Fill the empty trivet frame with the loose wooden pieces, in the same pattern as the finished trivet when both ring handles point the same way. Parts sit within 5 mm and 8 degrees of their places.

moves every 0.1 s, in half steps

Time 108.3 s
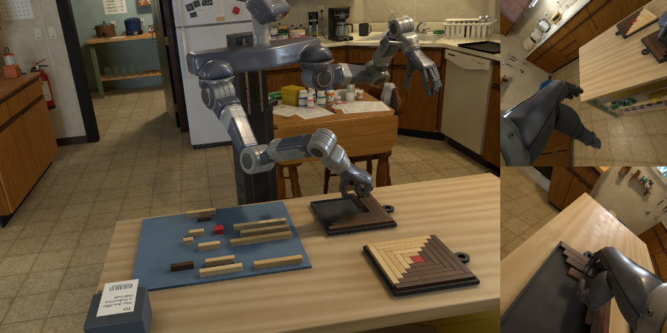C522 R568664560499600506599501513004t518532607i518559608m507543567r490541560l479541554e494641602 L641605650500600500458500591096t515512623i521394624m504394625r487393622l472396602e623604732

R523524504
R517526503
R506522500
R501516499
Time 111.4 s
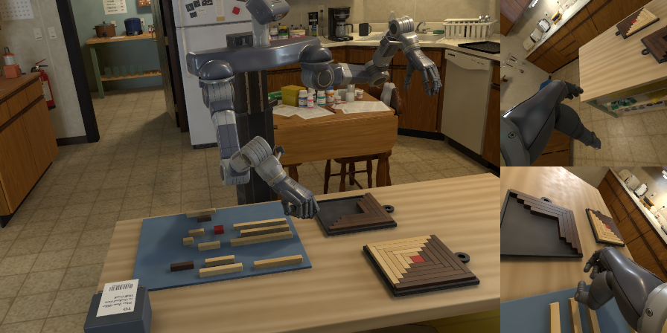C522 R520663534503600505588500452010t517529607i517565608m507543574r490540566l478540559e473651604 L641605650500600500458500591096t515512623i521394624m504394625r487393622l472396602e623604732

R389494451500536500500l501499501
R387496449500538500500
R387498449499538501500
R389498451499536501500
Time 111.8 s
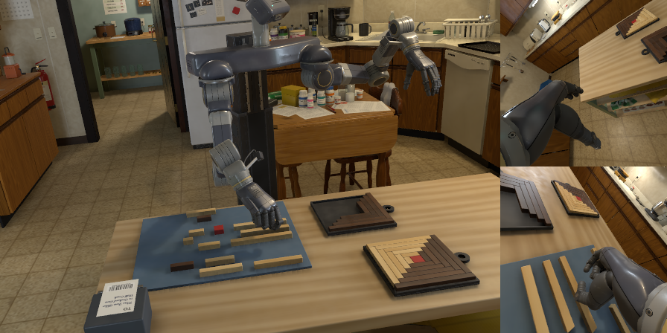C522 R495663522504600504570500429010t517529607i517565608m507543574r490540566l479539560e466651602 L641605650500600500458500591096t515512623i521394624m504394625r487393622l472396602e623604732

R389500451499536501500
R389502451499538501500
R389502451500538500500
R389502451500538500500
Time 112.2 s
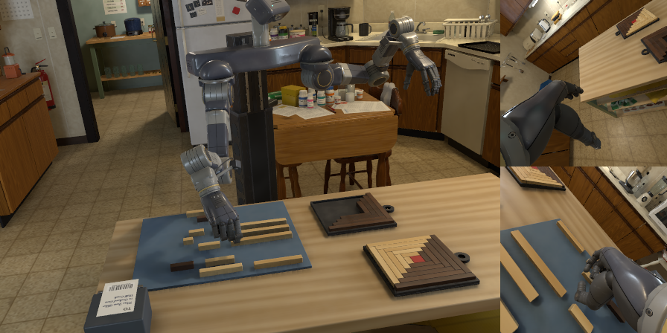C522 R471663510505600503547500412010t517529607i517565608m507543574r490540566l479539560e459647598 L641604650500600500458500591096t515512623i521394624m504394625r487393622l472396602e623604732

R390502452499536501500
R397504457499534501500
R408506460499532501500
R426506468499526501500
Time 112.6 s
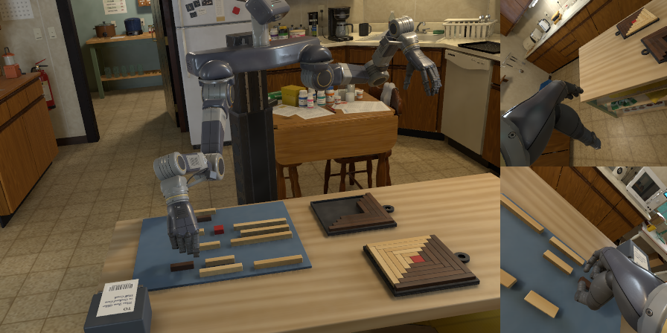C522 R448664500505600502522501402010t517529607i517565608m507543574r490540566l479539560e453641594 L640604650500600500458500591096t515512623i521394624m504394625r487393622l472396602e623604732

R448506477499518501500
R474504489
R493500498499502501500
hold
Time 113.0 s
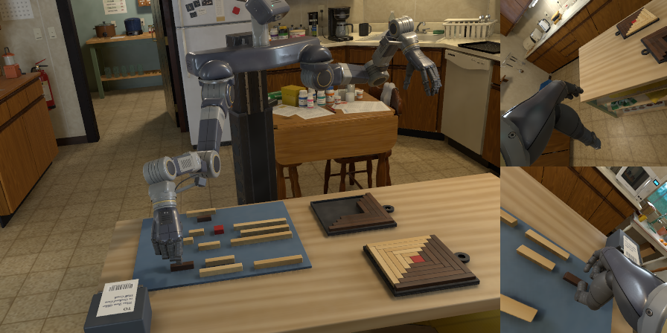C522 R441665496505600501514500401010t517529607i517565608m507543574r490540566l479539560e450639592 L640604650500600500458500591096t515512623i521394624m504394625r487393622l472396602e623604732

hold
hold
hold
R503514506
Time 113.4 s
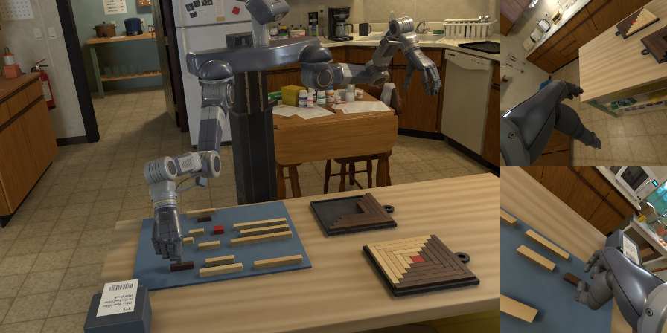C522 R441665497504600501514500401010t517529607i517565608m507543574r490540566l479539560e450639592 L640604650500600500458500591096t515512623i521394624m504394625r487393622l472396602e623604732

R504526507500502500500
R503526506
R500518503
R501512501
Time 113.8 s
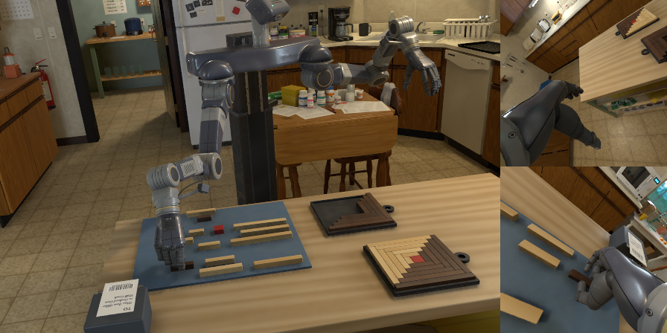C522 R442670497504600501513500401010t517529607i517565608m507543574r490540566l479539560e451641594 L640604650500600500458500591096t515512623i521394624m504394625r487393622l472396602e623604732

R500506503
hold
hold
Rt500504500i501495500
Rt500505500
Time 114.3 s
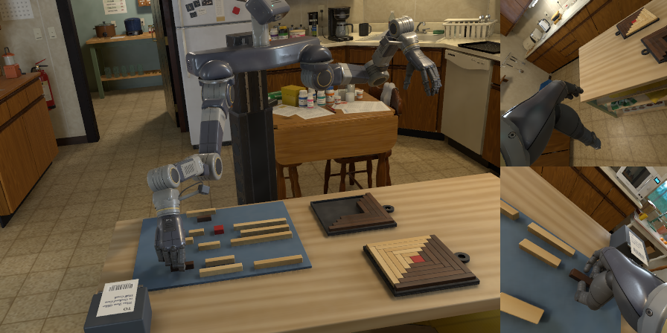C522 R442671497504600501513500401009t517530607i518564608m507543574r490540566l479539560e451642594 L640604650500600500458500591096t515512623i521394624m504394625r487393622l472396602e623604732

Ri501494500
Ri500494500
Rt500498499i500499499
R499500501t500500498i500497498m500500498r500501498l500500498
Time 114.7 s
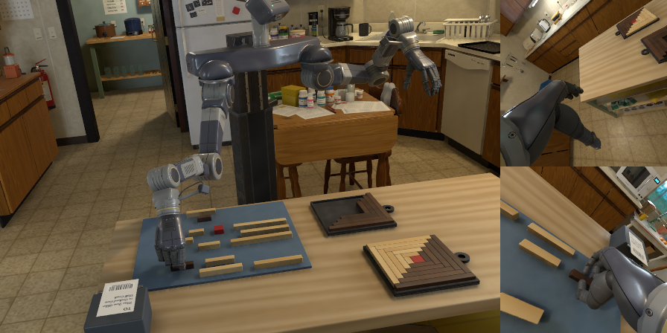C522 R442671497504600501513500401004t517532607i518559608m507543574r490540566l479539560e451642594 L640604650500600500458500591096t515512623i521394624m504394625r487393622l472396602e623604732

Rt501501498m500500497r500500497
Rt501504499i501497499m500500497l501500497
Rm500500497r500500497
Rt500503499m500500497r500500497l501500498
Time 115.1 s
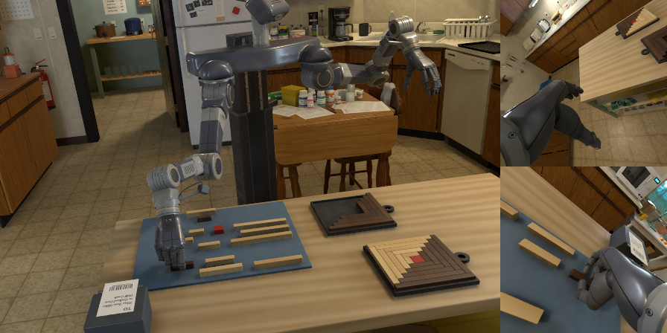C522 R442671497504600501513500401004t518532607i519559608m507543570r490540562l479539556e451642594 L640604650500600500458500591096t515512623i521394624m504394625r487393622l472396602e623604732

Rm500500497l500500498
Rr500501498l500501498
R500492500
R500484500m500501499r500501499l500501499
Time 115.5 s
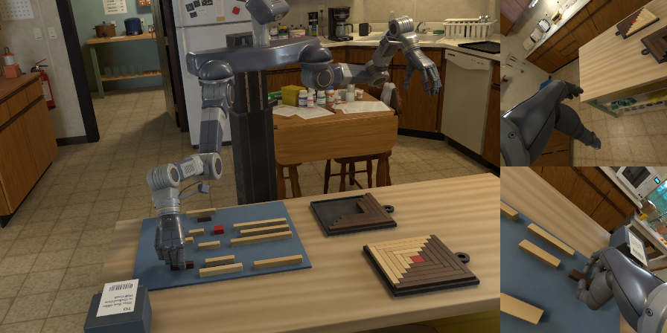C522 R442670497504600501513500401004t518533607i519559608m507543567r490541560l479540554e451641594 L640604650500600500458500591096t515512623i521394624m504394625r487393622l472396602e623604732

R499472501
R501464504
R524470514
R550480524
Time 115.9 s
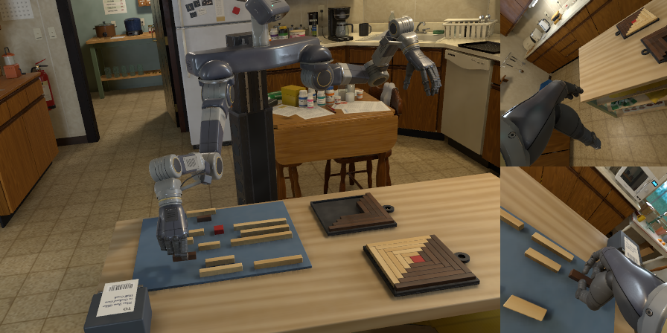C522 R445664499504600501513500401004t518533607i519559608m507544567r490541560l479540554e452641594 L640604650500600500458500591096t515512623i521394624m504394625r487393622l472396602e623604732

R579486538
R603488549
R610490554
R610490554501500499500
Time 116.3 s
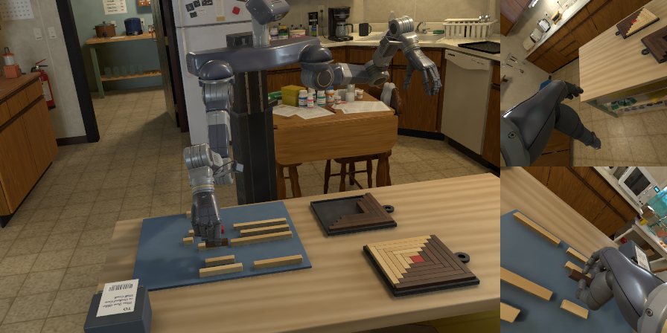C522 R468662510504600500513500401004t518533607i519559608m507544567r490541560l479540554e461649600 L641605650500600500458500591096t515512623i521394624m504394625r487393622l472396602e623604732

R611492555
R610494554
R610496554
R611496552
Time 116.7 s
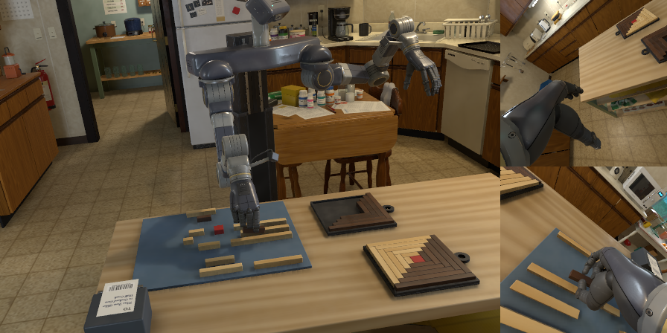C522 R493661522504600500513500401004t518533607i519559608m507544567r490541560l479540554e469655607 L641605650500600500458500591096t515512623i521394624m504394625r487393622l472396602e623604732

R611498552
R608498552
R608498552
R610500554500498497500
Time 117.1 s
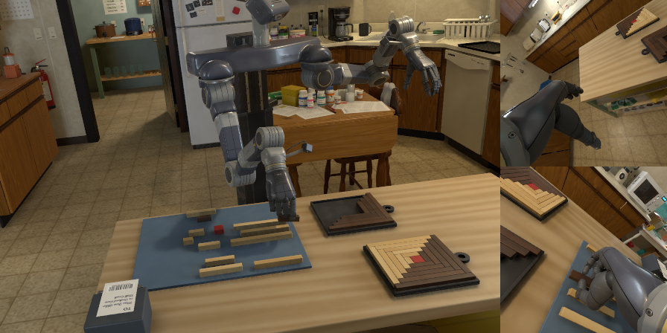C522 R518660534505600501513500401004t518533607i519559608m507544567r490541560l479540554e477656611 L641605650500600500458500591096t515512623i521394624m504394625r487393622l472396602e623604732

R610502554
R610504554501500499500
R608504552e538488503
R607504551
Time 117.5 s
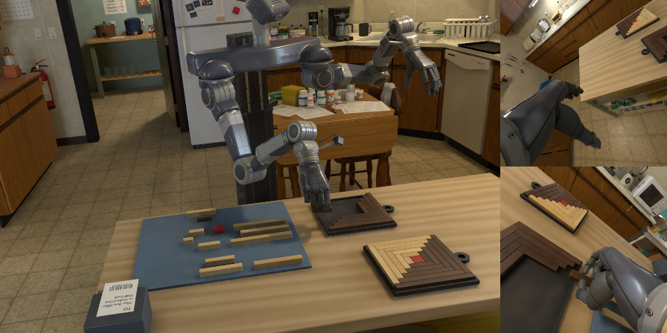C522 R543661546505600501513500401004t518533607i519559608m507544567r490541560l479540554e486655614 L641605650500600500458500591096t515512623i521394624m504394625r487393622l472396602e623604732

R600506549
R590506544
R571508535
R549508526
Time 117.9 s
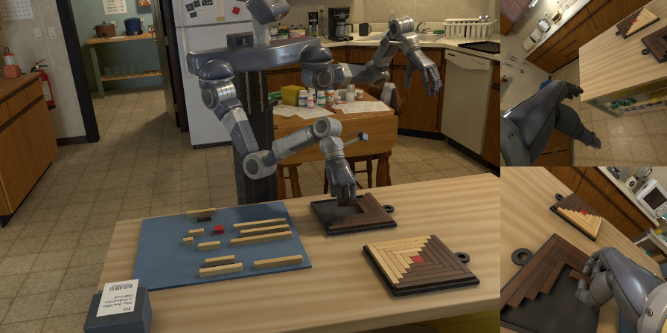C522 R561663555505600501513501401004t518533607i519559608m507544567r490541560l479540554e495651615 L641605650500600500458500591096t515512623i521394624m504394625r487393622l472396602e623604732

R524504514
hold
R497498500
hold
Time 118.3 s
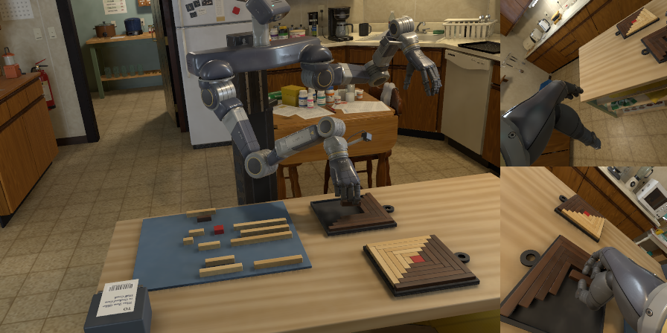C522 R563664555505600501513500401004t518533607i519559608m507544567r490541560l479540554e497651615 L641605650500600500458500591096t515512623i521394624m504394625r487393622l472396602e623604732

R496502498500500497500
R496512484500504489500
R495524472501508480500
R495528477502506485500
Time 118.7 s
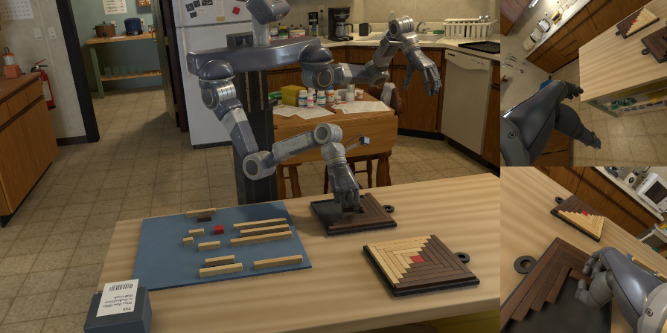C522 R563668551515599502510500400004t518533607i519559608m507544567r490541560l479540554e495652616 L641605650500600500458500591096t515512623i521394624m504394625r487393622l472396602e623604732

R497524491
R501514499
R504508499
R504502496
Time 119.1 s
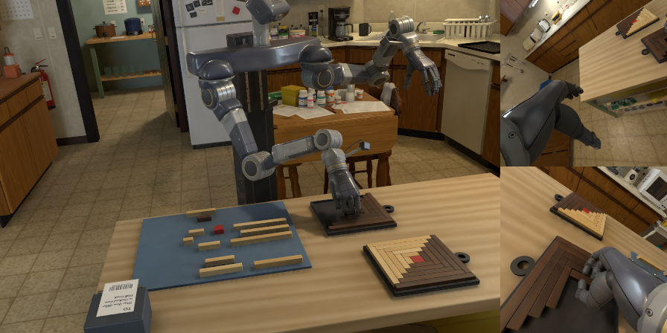C522 R564671550516599502509500400004t518533607i519559608m507544567r490541560l479540554e494653617 L641605650500600500458500591096t515512623i521394624m504394625r487393622l472396602e623604732

R504500496t500502499r500501499
Rt500501500i500499500r500500499
Rt500499500i500501500r500499500
Rt501498500i500503500r500500501
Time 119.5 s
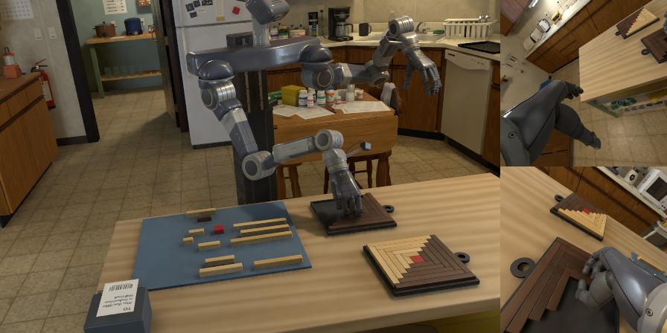C522 R565671550516599502509500400005t517532607i519559608m507544567r491541559l479540554e494653616 L641605650500600500458500591096t515512623i521394624m504394625r487393622l472396602e623604732

Rt501496501i500504500
Rt500497500i499505501
hold
Ri500503500
Ri500503500
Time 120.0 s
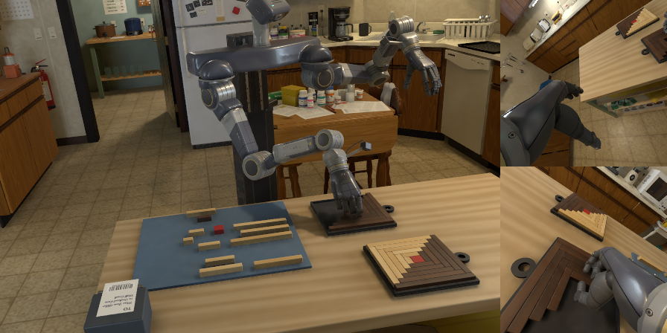C522 R565671550516599502509500400010t518529607i518564608m507544567r491541560l479540554e494653616 L641605650500600500458500591096t515512623i521394624m504394625r487393622l472396602e623604732

hold
R497498500
hold
Ri500500501
Ri500499501
R499490501
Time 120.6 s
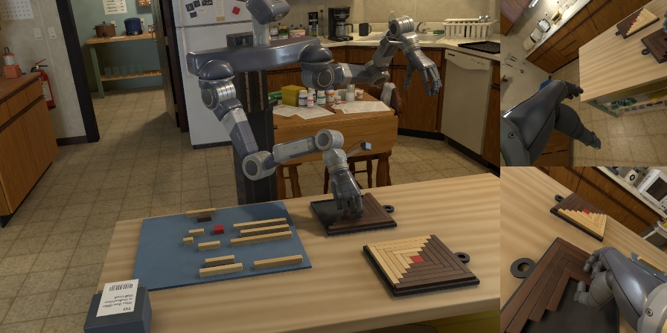C522 R565671550516599502509500400011t517529607i518565608m507544567r491541560l479540554e494653616 L641605650500600500458500591096t515512623i521394624m504394625r487393622l472396602e623604732

R493480501i500499500
R473478503499498501500i500500499m500500503r500499502l500500502
R445484508i499500499m500499505r500500502l500500503
R413486510m500500505
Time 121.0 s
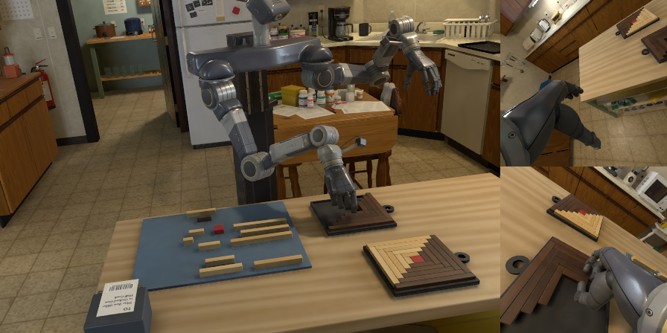C522 R559667550515599501510500401011t518529607i518565608m507544569r491541562l479540555e492654617 L641605650500600500458500591096t515512623i521394624m504394625r487393622l472396602e623604732

R389486510500500503500m500500504r499500502
R381488513501498504500m500500503l500500502
R379490514501498504500r500500502
R379492514r500500502
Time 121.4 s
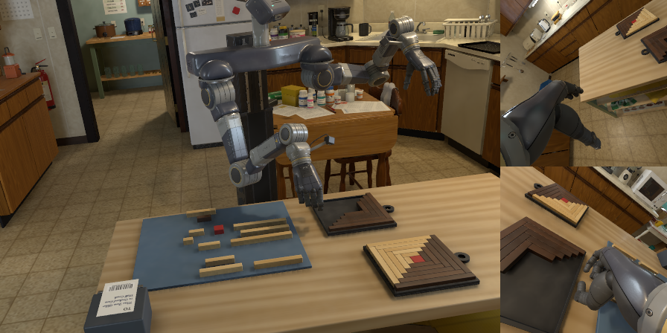C522 R534664553513599501511500401010t517529607i517565608m507543574r490541564l478540558e480662622 L641604650500600500458500591096t515512623i521394624m504394625r487393622l472396602e623604732

R381492513501498504500r500500502l500499501
R379494511500498506500
R379496511
R381498513500498503500l501500501
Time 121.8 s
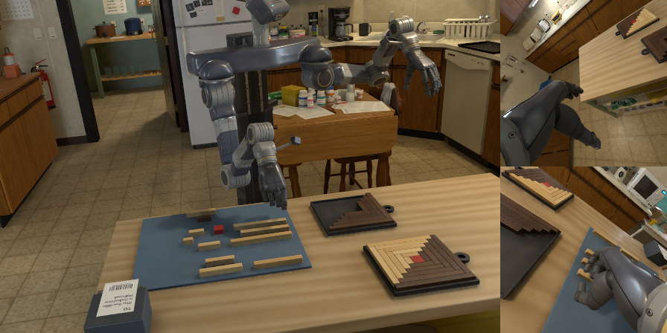C522 R508663555511599501512499401010t517529607i517565608m507543574r490541566l478539559e471666629 L641605650500600500458500591096t515512623i521394624m504394625r487393622l472396602e623604732

R381498513501498504500
R381500513501498504500
R381502513
R381504513500500503500
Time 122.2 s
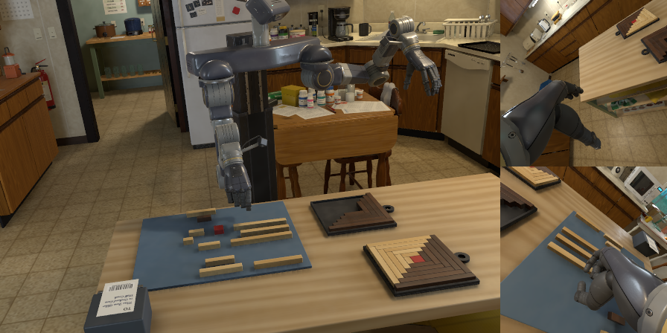C522 R481663557509600501513500401010t517529607i517565608m507543574r490541566l479539560e465668634 L641605650500600500458500591096t515512623i521394624m504394625r487393622l472396602e623604732

R381504513500498506500
R388506511
R401508511500500503500
R422508510500500503500
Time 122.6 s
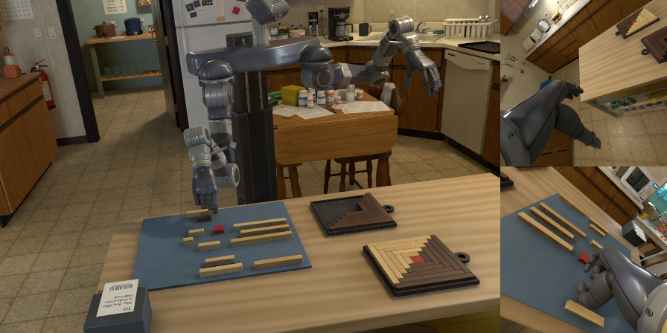C522 R457664559506600501514500401010t517529607i517565608m507543574r490541566l479539560e462668635 L641605650500600500458500591096t515512623i521394624m504394625r487393622l472396602e623604732

R443508506
R470506503
hold
hold
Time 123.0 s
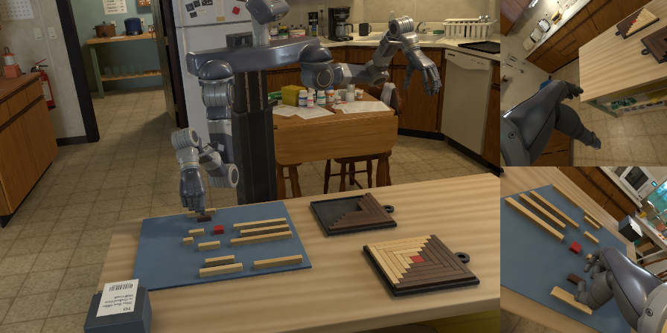C522 R449666560505600501514500401010t517529607i517565608m507543574r490541566l479539560e461668635 L641604650500600500458500591096t515512623i521394624m504394625r487393622l472396602e623604732

hold
R500512503499500501500
R500522503500502503500
R500522503
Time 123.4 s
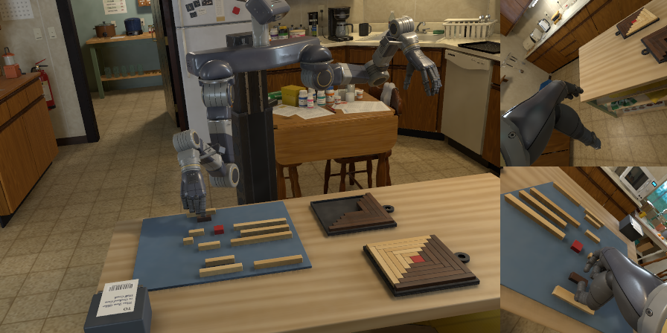C522 R449668560504600500514500401010t517529607i517565608m507543574r490541566l479539560e462669637 L641605650500600500458500591096t515512623i521394624m504394625r487393622l472396602e623604732

R499520501
R497514500
R499506501
hold
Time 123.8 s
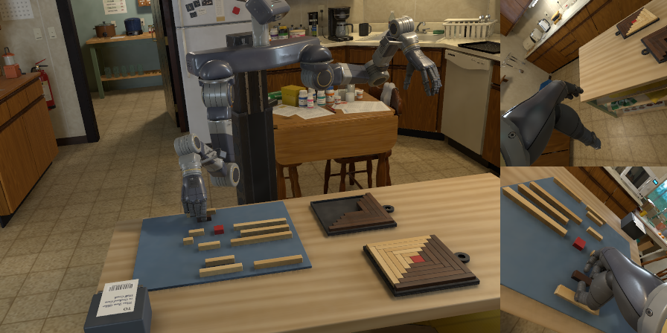C522 R450671560504600501514500401010t517529607i517565608m507543574r490541566l479539560e462669640 L641605650500600500458500591096t515512623i521394624m504394625r487393622l472396602e623604732

hold
Rt500504500i501496500
Rt500505500i501495500
R497500500i501495500
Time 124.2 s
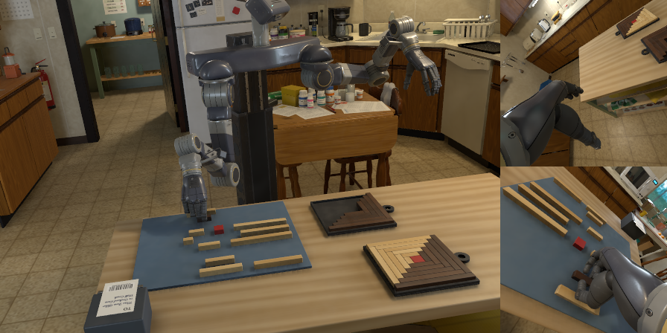C522 R450671560504600501513500401006t518532607i518562608m507543574r490541566l479539560e462669640 L641605650500600500458500591096t515512623i521394624m504394625r487393622l472396602e623604732

Rt500503500i500495500
Rt500499500i500497500
Rt500499498i500498498l500500499
Rt500501498i500498498m500500497r500500497l500500497
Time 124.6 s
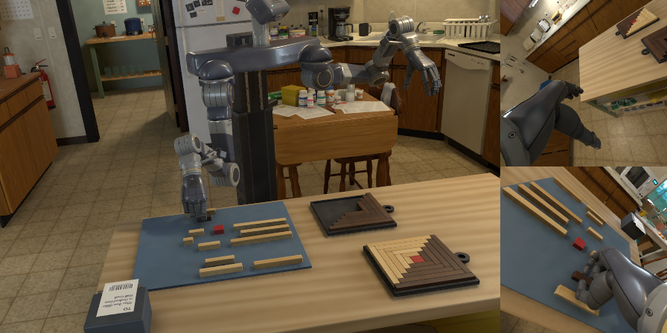C522 R450671560504600501513500401005t517531606i518559608m507543574r490541566l479539559e462669640 L641605650500600500458500591096t515512623i521394624m504394625r487393622l472396602e623604732

Rt501503498i501496498
Rt500504499m500500497r500500497
Rt500503499m500500497r500500497l500500498
Rm500500497l500500498
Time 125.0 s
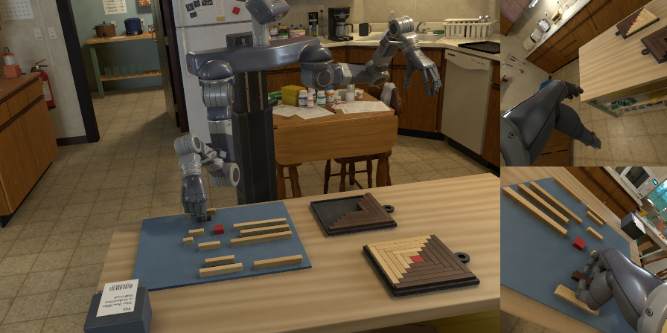C522 R450671560504600501513500401004t518532607i519559608m507544570r490541562l479540556e462669640 L641605650500600500458500591096t515512623i521394624m504394625r487393622l472396602e623604732

R499500501m500500497r500500497l500501498
R499492501
R499484501
R499474501
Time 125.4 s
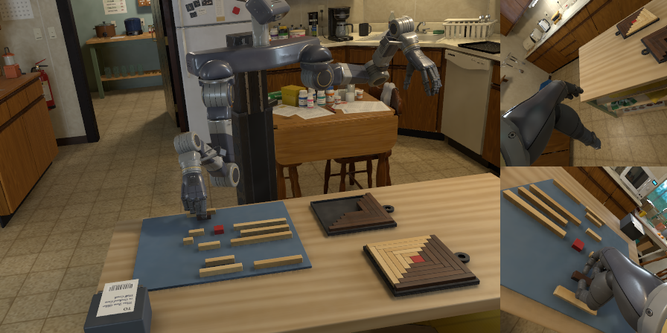C522 R450669560504600501513500401004t518532607i519559608m507544567r490541560l478540554e462669638 L641605650500600500458500591096t515512623i521394624m504394625r487393622l472396602e623604732

R501466501m500501499r500501499l501500499
R523472501500490500500
R551482499500478500500
R582486497500468500500
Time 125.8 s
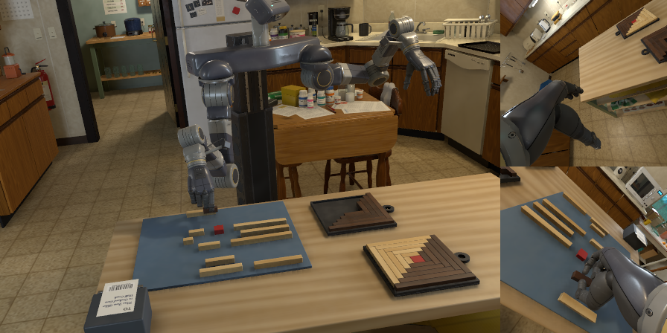C522 R458663560503600501524500403004t518532607i519559608m507545566r490541559l479541554e462668634 L640604650500600500458500591096t515512623i521394624m504394625r487393622l472396602e623604732

R605488498501458499500
R613490498500454497500
R615490500500454497500
R615492500501454499500
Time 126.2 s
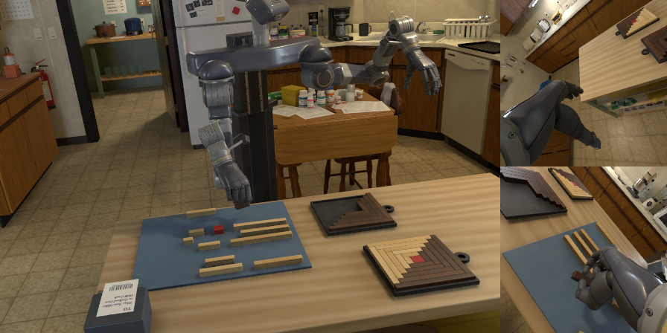C522 R484661560503600503556501417004t518532607i519559608m507545566r490541559l479541554e464667630 L641605650500600500458500591096t515512623i521394624m504394625r487393622l472396602e623604732

R615494497500454500500
R615496497499454499500
R613496498500454497500
R613498498501454499500
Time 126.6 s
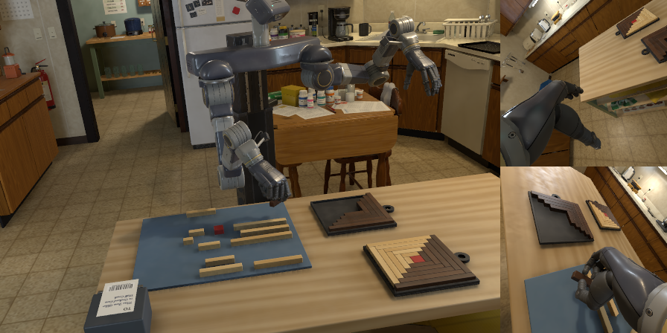C522 R510661560501600505582501442004t518532607i519559608m507545566r490541559l479541554e468664622 L641605650500600500458500591096t515512623i521394624m504394625r487393622l472396602e623604732

R613500498500454497500
R615502497500454497500
R615502497500454497500
R613504498500454497500
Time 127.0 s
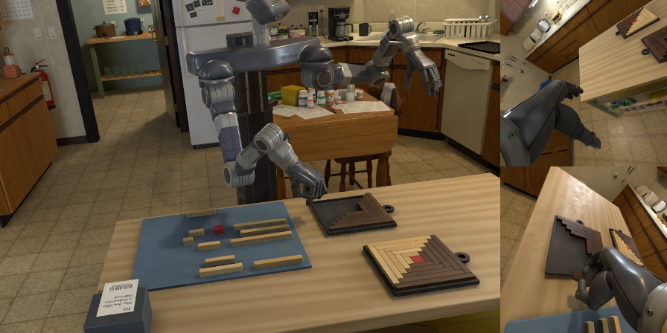C522 R536661560500600506597501475004t518532607i519559608m507545566r490541559l479541554e476657613 L641605650500600500458500591096t515512623i521394624m504394625r487393622l472396602e623604732

R613506498500454497500
R606506497500458497500
R593508498499462499500
R572508498499470499500
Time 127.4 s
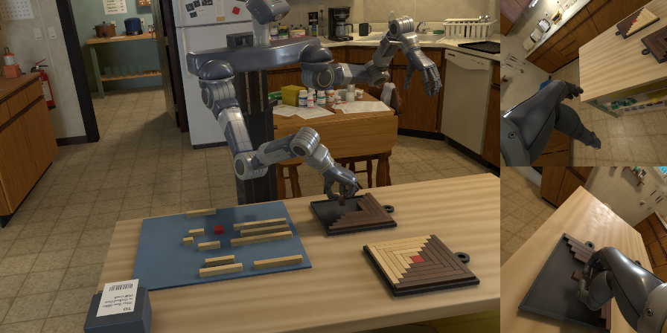C522 R559663560498600506600502507004t518532607i519559608m507545566r490541559l479541554e487647604 L641605650500600500458500591096t515512623i521394624m504394625r487393622l472396602e623604732

R551508499500480497500
R524504499500490497500
hold
R497498500
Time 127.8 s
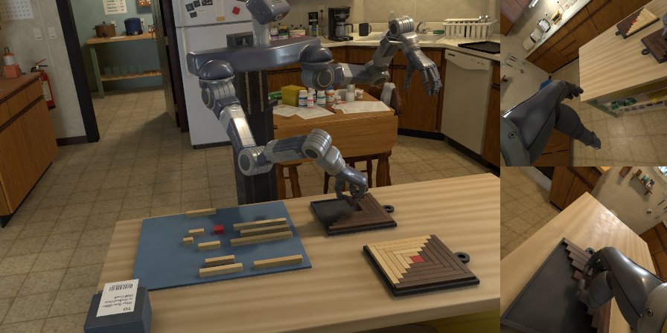C522 R564664559498600506599501514004t518532607i519559608m507545566r490541559l479541554e492642602 L641605650500600500458500591096t515512623i521394624m504394625r487393622l472396602e623604732

hold
R500502500
R513512499501500499500
R523522498503502497500
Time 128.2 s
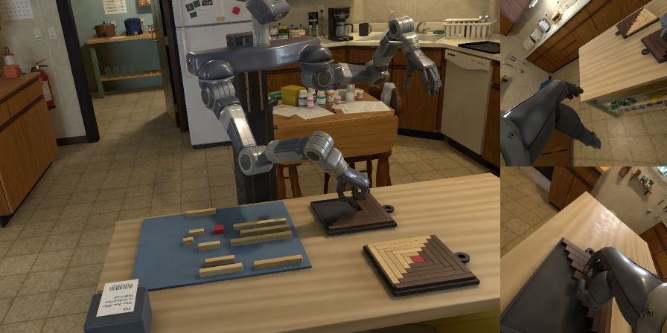C522 R566666559499600507599500513004t518532607i519559608m507545566r490541559l479541554e492642602 L641605650500600500458500591096t515512623i521394624m504394625r487393622l472396602e623604732

R517524498
R506522500
R501514499
R503508497
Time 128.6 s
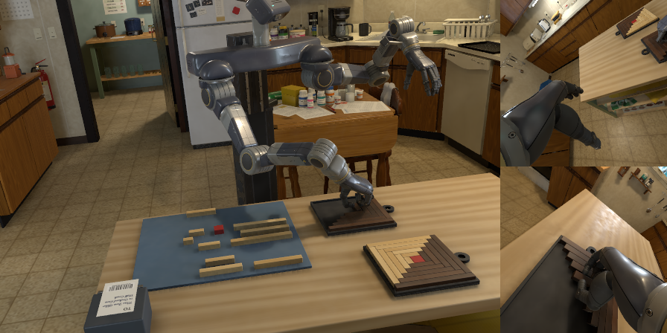C522 R568671559499600508599500513004t518532607i519559608m507545566r490541559l479541554e493642602 L641605650500600500458500591096t515512623i521394624m504394625r487393622l472396602e623604732

R504502496
R503500497t500502499i500497499
Rt500501500i500499500
Rt500499500i500501500
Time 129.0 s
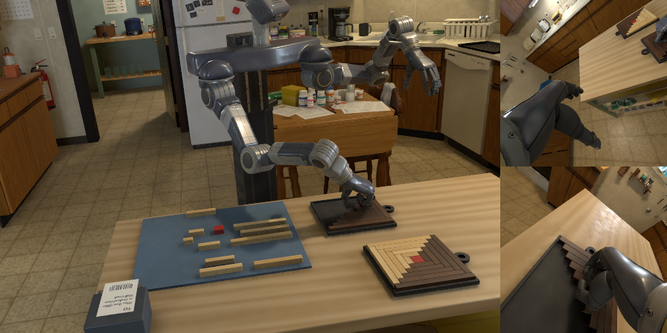C522 R569671558499600508599500513005t518532607i518559608m507545566r490541559l479541554e494641602 L641604650500600500458500591096t515512623i521394624m504394625r487393622l472396602e623604732

R499500499t500498500i500503500
Rt500496501i500505500
Rt499497500
Ri499504501
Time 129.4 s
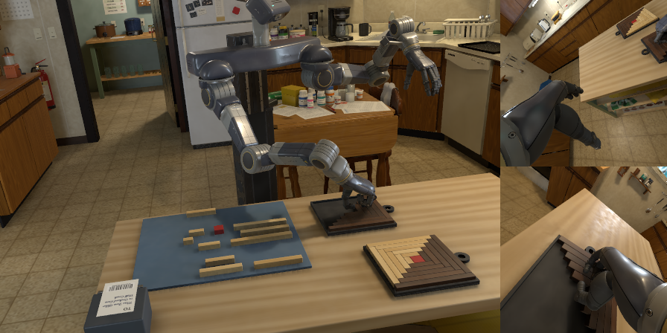C522 R569671558500600508599500513010t518528607i518563608m507545566r490541559l479541554e494641602 L641605650500600500458500591096t515512623i521394624m504394625r487393622l472396602e623604732

hold
Ri499502501
hold
Ri500502501
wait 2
R497490500
R493480501t500497499i499507500m500500502r500500501l500500501
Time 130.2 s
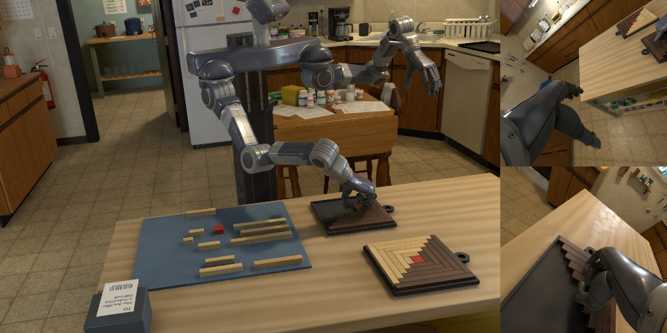C522 R569670558499600508599500513012t517528607i518565608m507545566r490541559l479541554e494640602 L641605650500600500458500591096t515512623i521394624m504394625r487393622l472396602e623604732

R470478498500510500500t500494500i499507499m500499504r500500502l500500503
R442482494500524500500i499505499m500499505
R410484488499538501500t500497500m499499505r500500502l500500503
R385484484499548501500r500500502
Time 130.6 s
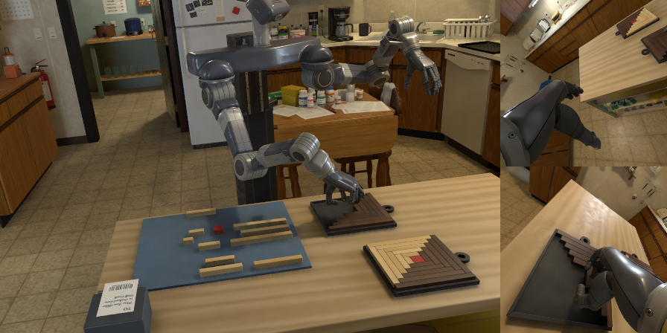C522 R554666555501600507600500491020t517523607i517571608m506543572r490541561l478540557e487647604 L641605650500600500458500591096t515512623i521394624m504394625r487393622l472396602e623604732

R373486484500550500500m500500502l500500502
R373488484500552500500m500500501r500500502
R375492483500552503500m500500501r500500502l500499501
R375494483500552503500
